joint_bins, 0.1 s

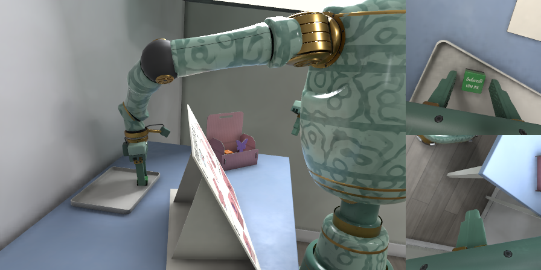R joints 68 50 -84 88 115 -71 49, 477 -218 80, -2 42 -91, -3 91 42, 0. L joints 74 66 -105 77 115 -67 90, 418 473 26, -5 -11 -99, -90 43 0, 54. Torso joints 378. Base. Camera -517 836 467, 82 -50 -29, -51 -86 5

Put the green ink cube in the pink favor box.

128 128 128 128 128 128 128 0 128 128 128 128 129 127 128 58 128 128 128 128
